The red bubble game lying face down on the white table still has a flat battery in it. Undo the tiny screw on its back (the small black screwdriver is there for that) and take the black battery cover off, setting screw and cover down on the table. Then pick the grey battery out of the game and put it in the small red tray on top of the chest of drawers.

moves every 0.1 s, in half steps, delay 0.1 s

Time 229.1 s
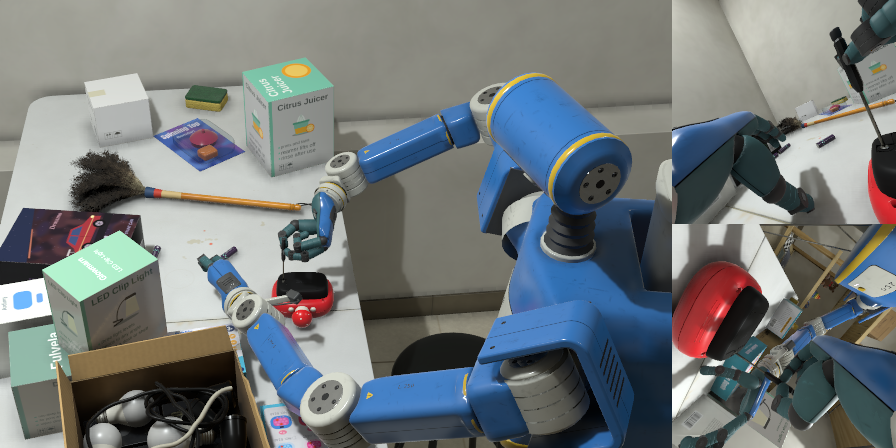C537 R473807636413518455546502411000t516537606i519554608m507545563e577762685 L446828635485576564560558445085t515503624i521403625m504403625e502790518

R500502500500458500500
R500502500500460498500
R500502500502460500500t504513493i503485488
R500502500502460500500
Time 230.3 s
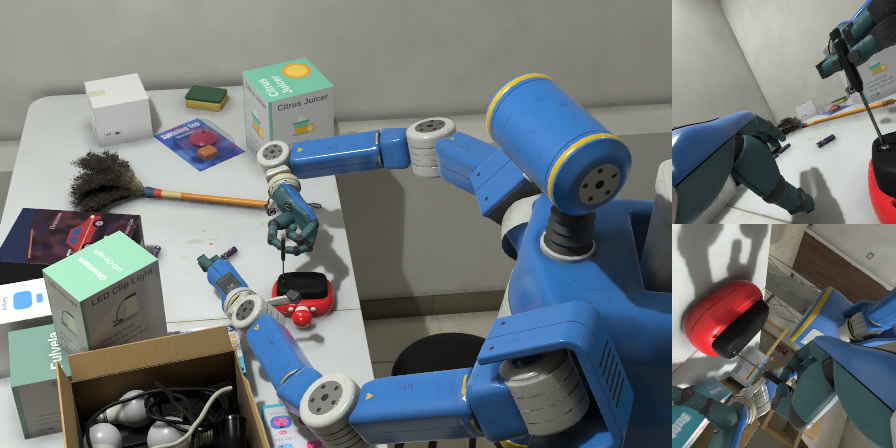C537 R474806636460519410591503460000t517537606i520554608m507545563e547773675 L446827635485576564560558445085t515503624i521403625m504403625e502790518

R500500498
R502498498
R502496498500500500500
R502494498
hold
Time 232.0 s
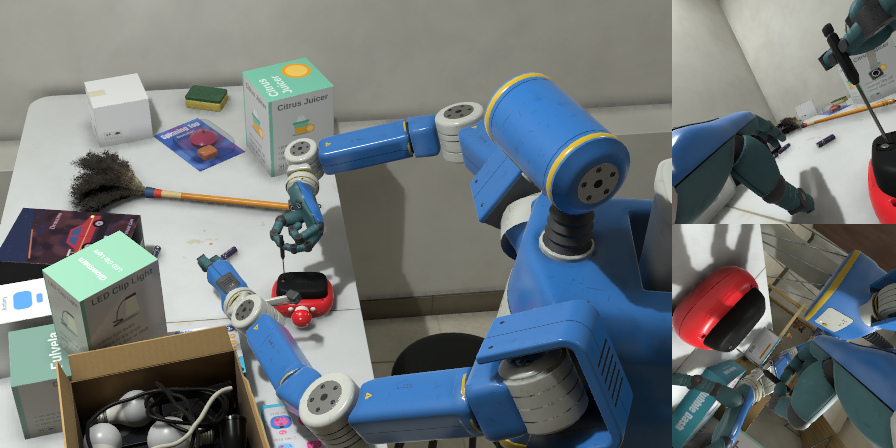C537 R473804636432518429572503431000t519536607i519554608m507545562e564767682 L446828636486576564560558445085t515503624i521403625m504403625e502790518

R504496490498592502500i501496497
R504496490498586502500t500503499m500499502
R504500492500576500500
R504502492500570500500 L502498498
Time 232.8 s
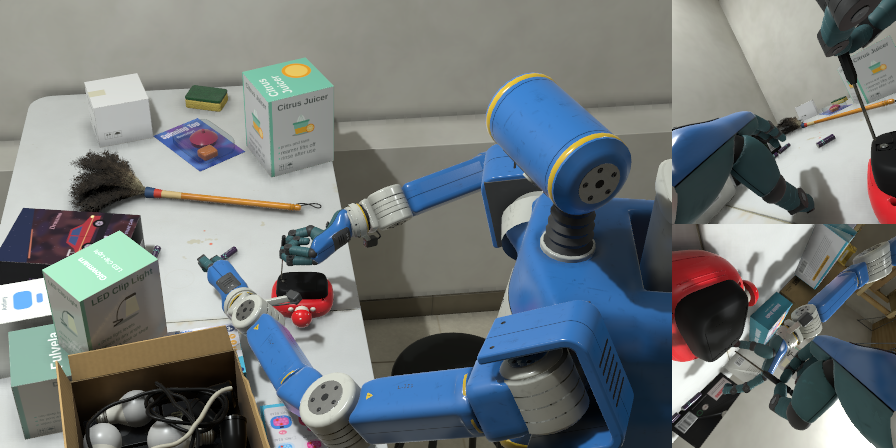C537 R473804637406516529471502404000t519536607i519554608m507544565e600786677 L446828635486576564560558445085t515503624i521403625m504403625e502790517

R498494496500548502500
R500496496500530500500
R502496496500516500500
R502498498
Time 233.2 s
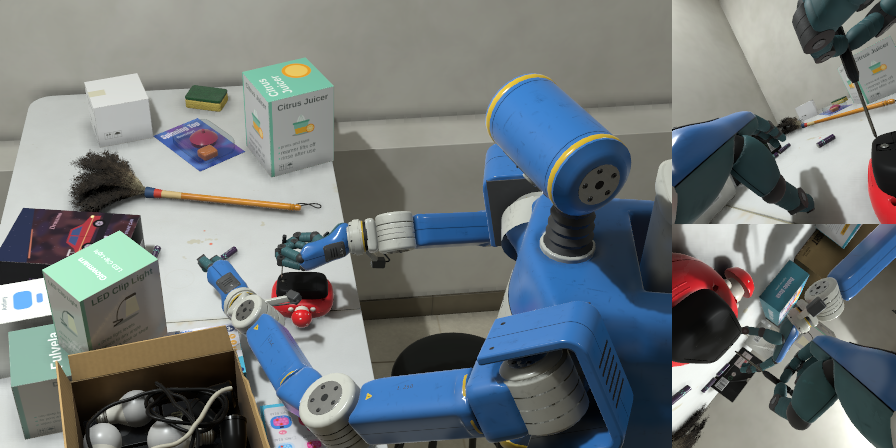C537 R473804638421516559441502419000t519536607i519554608m507544566e599810661 L446828635486576564560558445085t515503624i521403625m504403625e502790518

hold
hold
hold
hold
R504502496
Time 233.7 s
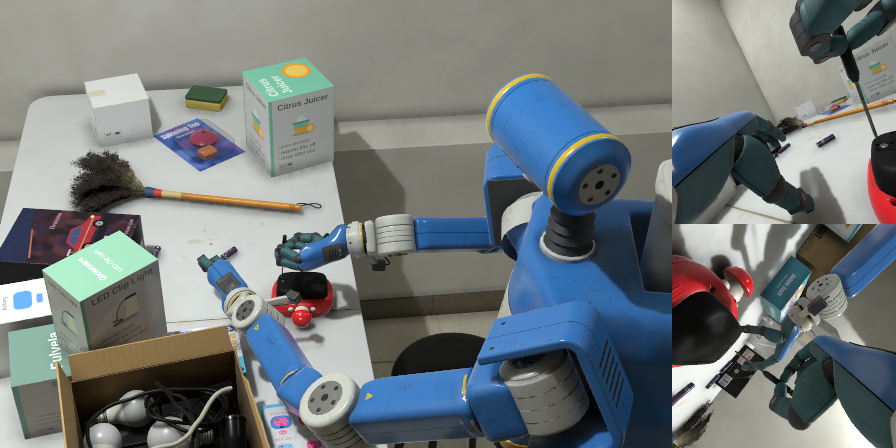C537 R473804638422516561439502421000t519536607i519554608m507544566e598812659 L446828635486576564560558445085t515503624i521403625m504403625e502790518

R504508496
R504510496
R502506498
R502502498
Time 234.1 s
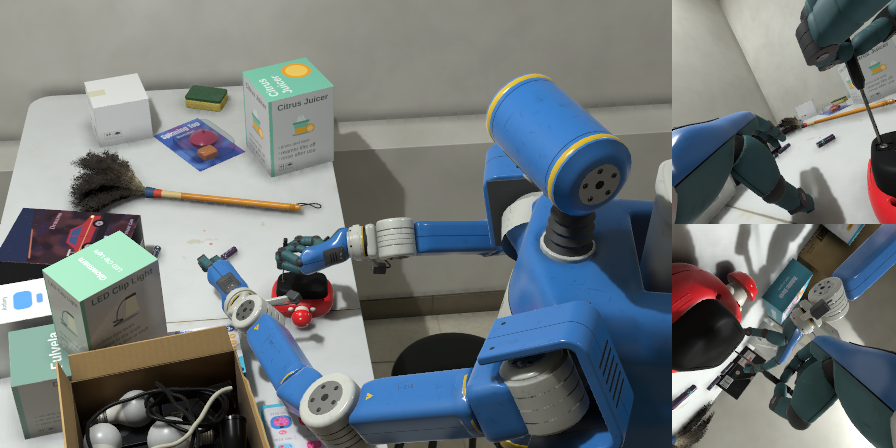C537 R473806638422516561439502421000t519536607i519554608m507544566e599813658 L446828635486576564560558445085t515503624i521403625m504403625e502790518

hold
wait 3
R502502498t499506497i501492495m500500501
R502506498t500511494i502488492
Rt501515492i503486490m500500499
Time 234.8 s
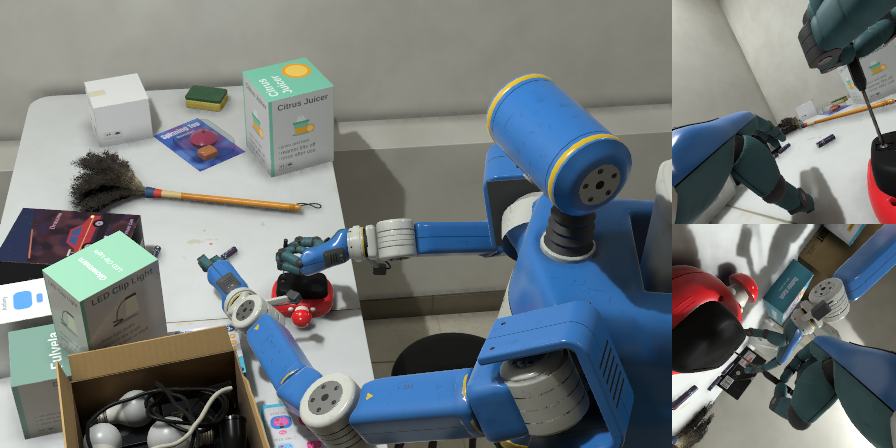C537 R473806638422516561439502421000t518536607i519554608m507544566e599813658 L446828635485576564560558445085t515503624i521403625m504403625e502790518

R500502498500498500500m500501498
R500502502500486500500t502514493
R502502504500470500500i503485489m500501498
R504502506500462500500
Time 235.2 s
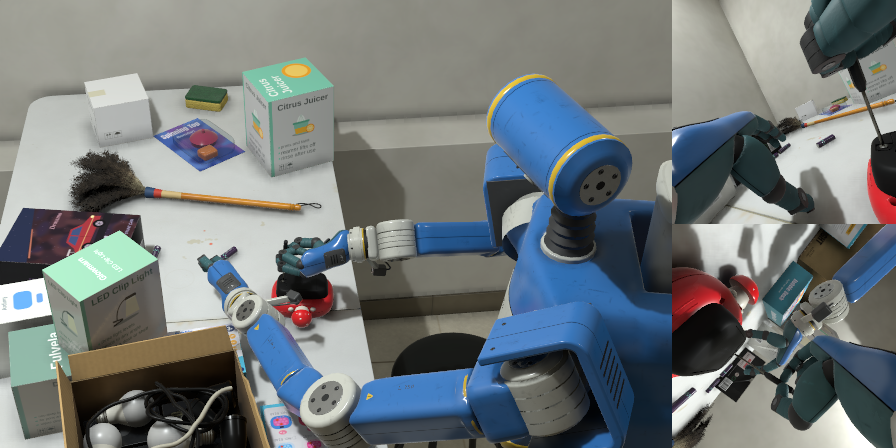C537 R473807637420515558442502419000t517537606i519554608m507545564e600811660 L446828635486576564560558445085t515503624i521403625m504403625e502790518

R504502504500460498500
R504502504500460498500
R502502504500460500500
R502502504500460500500
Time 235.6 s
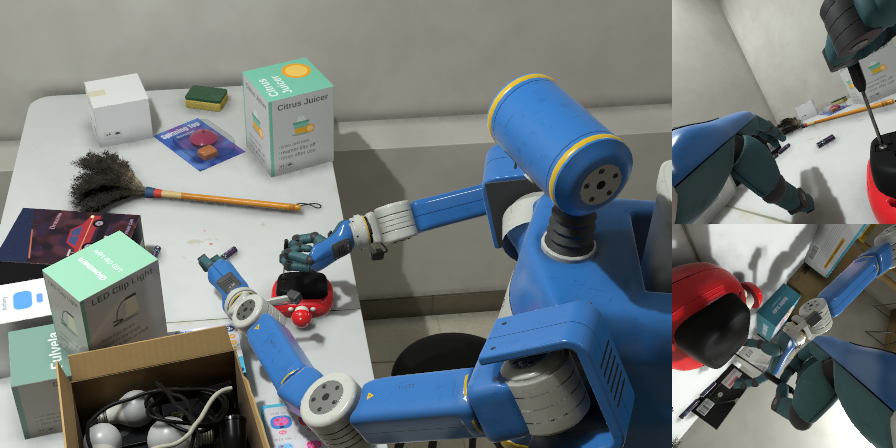C537 R473807637407516535465502406000t516537606i519554608m507545563e602791674 L446828635485576564560558445085t515503624i521403625m504403625e502790518

R502502502500460500500
R502502504500460500500
R500502504500460500500
R500502506500460498500
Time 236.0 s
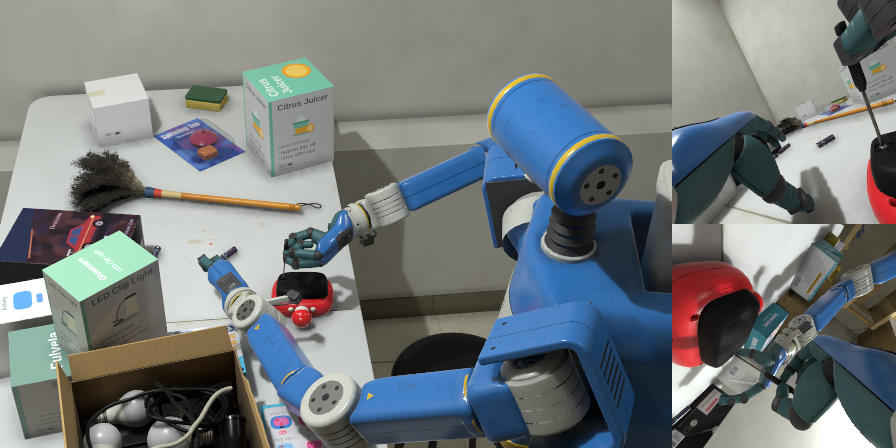C537 R473807637401515508492501400000t516537606i519554608m507545563e596772682 L446828635485576564560558445085t515503624i521403625m504403625e502790518

R500502506500460498500
R502502506502458500500
R502502504502458500500
R500502504500460500500
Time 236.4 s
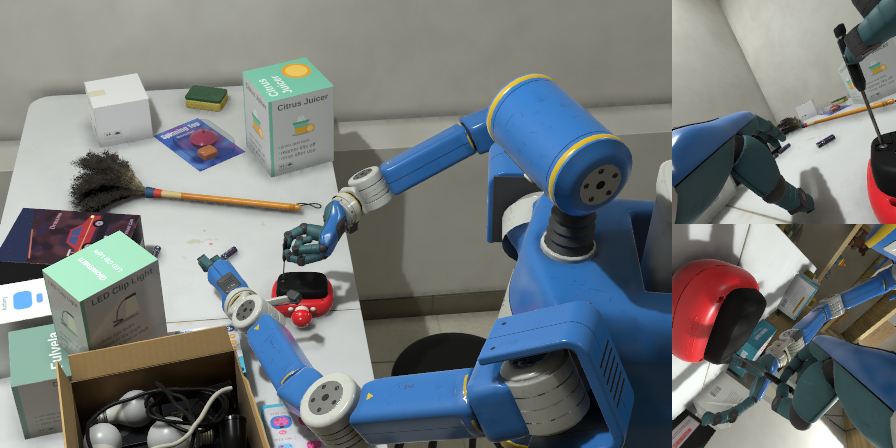C537 R473807637403515480520502402000t516537606i519554608m507545563e587762685 L446828635485576564560558445085t515503624i521403625m504403625e502790518

R500502504500460498500
R500502502500460500500
R500502502502460500500
R498502502502458500500
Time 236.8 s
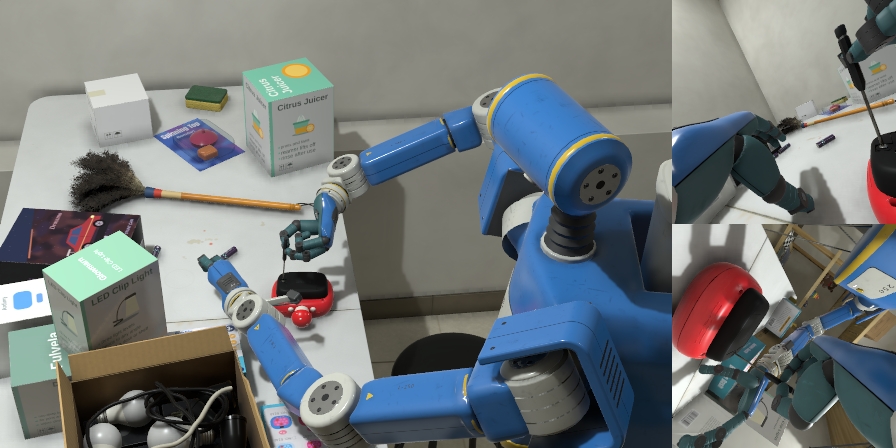C537 R474807637412515455546502411000t516537606i519554608m507545563e578764685 L446828635485576564560558445085t515503624i521403625m504403625e502790518

R498502502502458498500
R498502502500460498500
R498502500500460498500
R498502500500458500500t504513493
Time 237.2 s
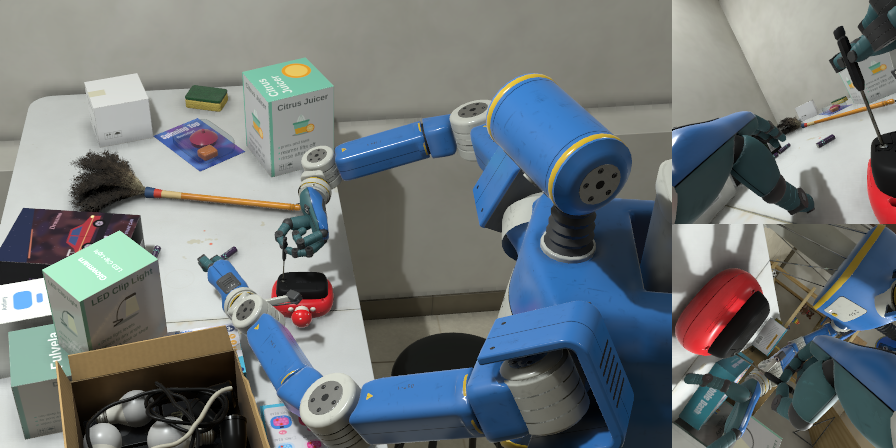C537 R474807637428515432569502427000t516537606i519554608m507545563e567769682 L446828635485576564560558445085t515503624i521403625m504403625e502790518

R498502500500460500500
R498502500502460500500
R498504498502462500500
R498504498500474500500
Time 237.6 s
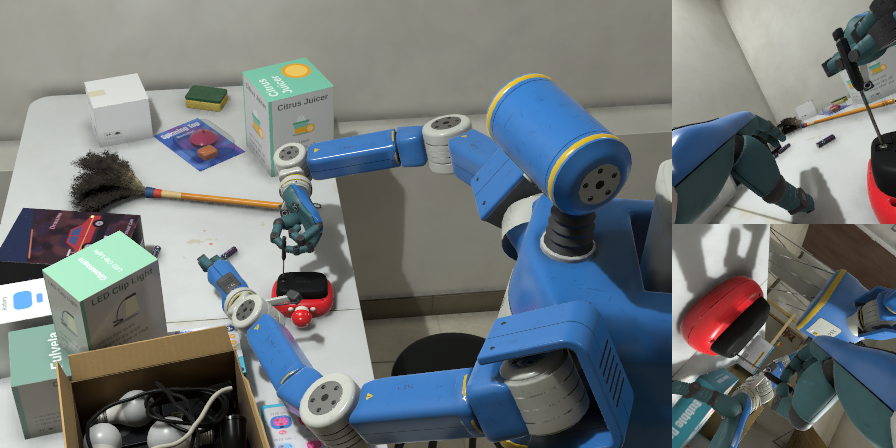C537 R474807637450515415586502449000t517537606i519554608m507545563e553774677 L446828635485576564560558445085t515503624i521403625m504403625e502790517

hold
hold
hold
R502500498
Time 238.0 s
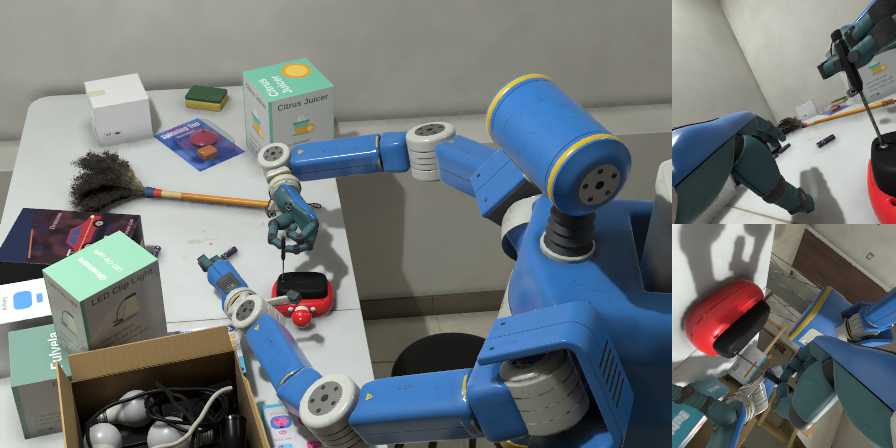C537 R474807637459515410591502459000t517537606i519554608m507545563e546775674 L446828635485576564560558445085t515503624i521403625m504403625e502790517

R502496496
hold
R502494498
hold
